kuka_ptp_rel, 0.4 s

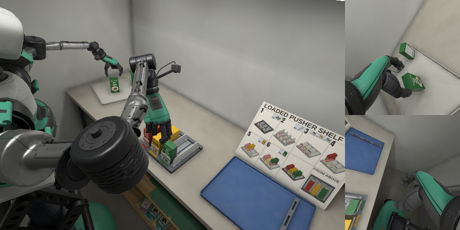R joints 121 49 -103 114 96 -115 153, 404 -219 334, 5 16 -99, -5 -99 -16, 51, tips 15 14 124, 24 80 126, 6 80 125, -10 40 66, -22 39 60. L joints 85 79 -97 59 119 -46 -46, 496 620 149, 1 8 -100, -98 22 0, 68, tips 15 -5 124, 23 -88 125, 7 -88 125, -10 -40 66, -22 -39 60. Torso joints 355. Base. Camera 167 -651 772, 44 67 -60, 86 -51 6

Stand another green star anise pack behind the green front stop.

R: GRIP(51.0)
L: PTP_REL {A1 -1.26, A2 -1.19, A3 0.69, A4 -3.93, A5 2.01, A6 -0.71, A7 -2.63}
L: GRIP(68.9)
